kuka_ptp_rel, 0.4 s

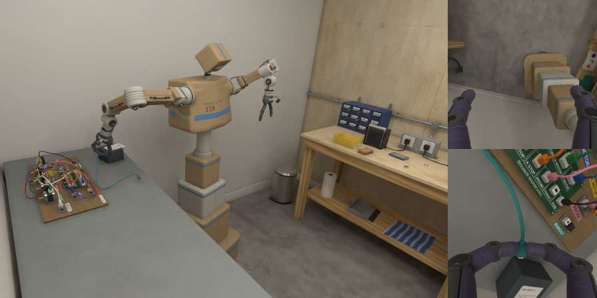R joints -40 105 -114 107 44 -4 -126, -238 -615 119, -35 -11 -93, -80 -48 35, 6, tips 0 -12 130, 0 11 131. L joints 130 40 -104 124 -84 32 -99, 313 262 294, 0 0 -100, 0 -100 0, 126, tips 0 75 146, 0 -74 147. Torso joints 632. Base. Camera 1184 -1415 814, -54 75 -38, 80 60 6

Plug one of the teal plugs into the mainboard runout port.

R: PTP_REL {A1 1.88, A2 6.10, A3 7.97, A4 11.12, A5 -14.15, A6 -20.53, A7 17.23}
R: GRIP(0.0)
L: PTP_REL {A1 0.02, A2 0.00, A3 0.03, A4 0.05, A5 0.01, A6 0.02, A7 0.06}
